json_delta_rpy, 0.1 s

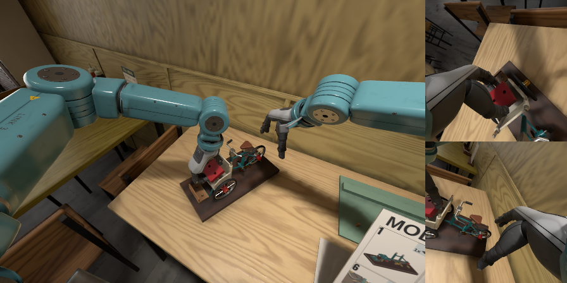R 567 -27 219, -1 -1 -100, 86 51 -1, 95, tips 15 -8 124, 24 101 126, 6 102 126. L 475 134 128, 38 -30 -87, 68 -54 49, 49, tips 14 -15 124, 24 -79 125, 6 -79 125. Base. Head 18 44. Camera 154 26 584, 68 22 -70, 31 -95 0

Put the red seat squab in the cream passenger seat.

{"left": {"position": {"x": 0.8, "y": -0.4, "z": -3.1}, "grip": 0.36}}
